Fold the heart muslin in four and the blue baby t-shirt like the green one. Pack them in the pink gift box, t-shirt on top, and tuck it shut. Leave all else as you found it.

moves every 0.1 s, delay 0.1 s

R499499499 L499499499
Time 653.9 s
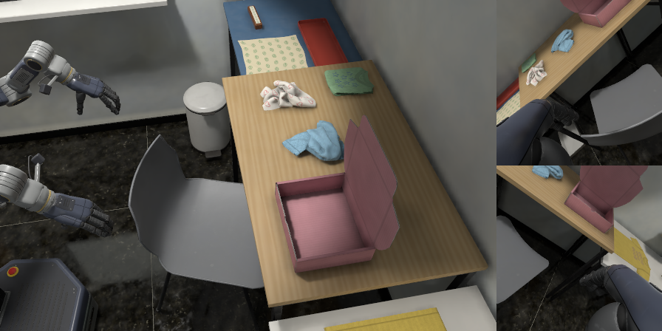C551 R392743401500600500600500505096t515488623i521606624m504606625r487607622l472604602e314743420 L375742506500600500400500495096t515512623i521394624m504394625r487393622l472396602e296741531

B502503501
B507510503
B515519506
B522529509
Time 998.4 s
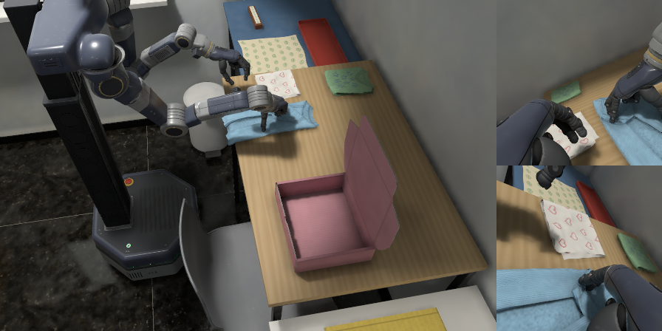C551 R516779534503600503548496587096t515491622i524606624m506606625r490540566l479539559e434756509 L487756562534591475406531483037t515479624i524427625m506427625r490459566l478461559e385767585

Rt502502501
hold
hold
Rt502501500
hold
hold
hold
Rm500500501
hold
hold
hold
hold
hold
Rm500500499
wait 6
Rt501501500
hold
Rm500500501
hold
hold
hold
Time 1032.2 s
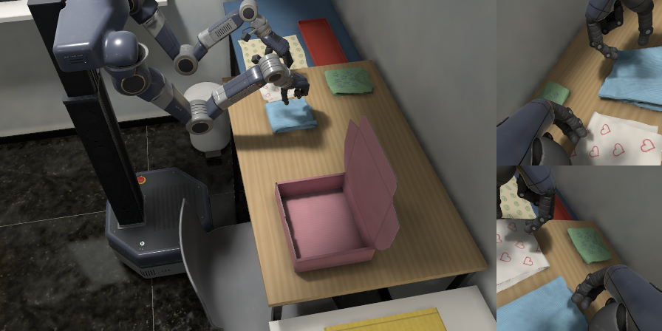C551 R534759539503600502574496567036t515521624i523573626m506572625r490540566l479539560e454753510 L523761584503600499407504537037t515479625i523427625m507428625r490460566l479461560e436755588

hold
hold
L500500499
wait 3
R500503500t500491500i500508500m500509500 L501503500t500508500i500492500m500492500
R500507500t500483500i500517500m500517500 L502507500t500516500i500484500m500483500
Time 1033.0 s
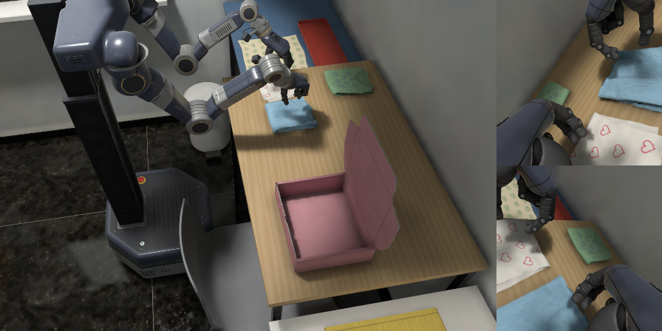C551 R534759539503600502574496567036t515521624i523573626m506572625r490540566l479539560e454753510 L523761584503600499407503537037t515479625i523427625m507428625r490460566l479461560e436755588

R501511501499500501500t500479500i500521500m500521500 L503511500500500501500t500517500i500484500m500483500
R501512501 L504512500
R501513501 L505512500501500500500
R501514501500500501500 L504513500501500500500
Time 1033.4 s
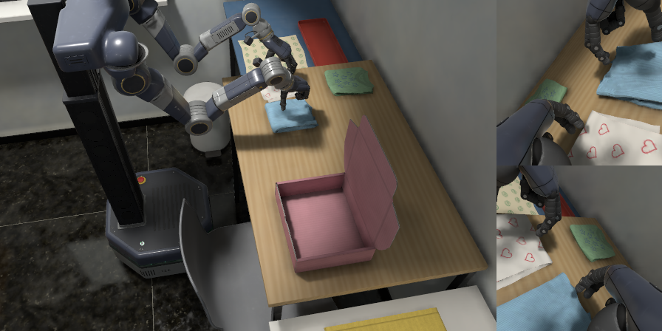C551 R535763539502600501574498567077t515501624i523594626m506593625r490540566l479539560e453754510 L525765584502600498407503537071t515496625i524411626m507410625r490460566l479461560e436755588

R501514500499500501500 L503513500
R500513500 L503513500500500501500
R499513500 L502514500
R499513500 L501513500
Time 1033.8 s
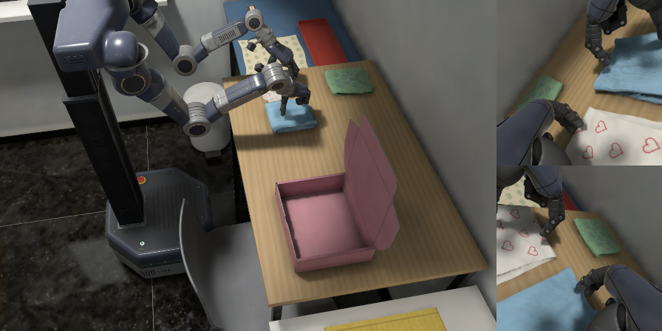C551 R536769539501600500574499567081t515499624i523595626m506595625r490540566l479539560e451755509 L527771584501600499407501537073t515498625i524410625m507409625r490460566l479461560e435755589

R499510500 L499510500
R499507500 L498506500
R499507500 L498506500
R499509500 L499507500
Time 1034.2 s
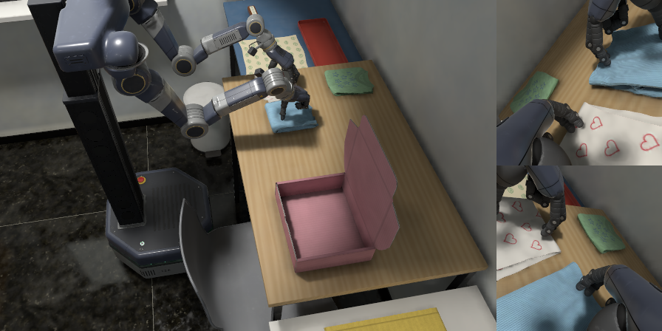C551 R536774539501600500574499567081t515498624i523595626m506595625r490540566l479539560e450756508 L527776584501600499407501537073t515498625i524410625m507409625r490460566l479461560e434756589

R499510500 L499507500
R499508500 L499506500
hold
Lt500499500
